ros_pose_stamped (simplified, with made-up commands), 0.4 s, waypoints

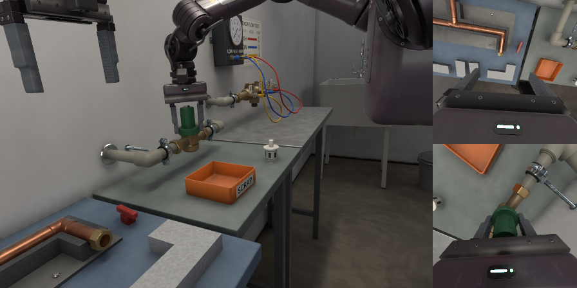R 560 -4 111, 0 0 -100, 82 57 0, 57. L 495 365 270, 0 0 -100, 0 -100 0, 110. Base. Camera 164 627 278, 43 -86 -28, -90 -43 -7
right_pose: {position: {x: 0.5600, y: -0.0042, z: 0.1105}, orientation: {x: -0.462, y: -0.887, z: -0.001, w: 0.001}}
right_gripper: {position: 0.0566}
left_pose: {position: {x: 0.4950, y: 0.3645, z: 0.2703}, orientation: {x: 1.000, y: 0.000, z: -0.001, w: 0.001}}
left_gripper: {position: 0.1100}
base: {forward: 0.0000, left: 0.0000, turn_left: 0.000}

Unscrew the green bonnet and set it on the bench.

right_pose: {position: {x: 0.5595, y: -0.0063, z: 0.1110}, orientation: {x: -0.036, y: -0.999, z: 0.000, w: 0.002}}
right_gripper: {position: 0.0426}
left_pose: {position: {x: 0.4948, y: 0.3644, z: 0.2703}, orientation: {x: 1.000, y: 0.000, z: -0.001, w: 0.001}}
base: {forward: -0.0001, left: -0.0002, turn_left: 0.000}
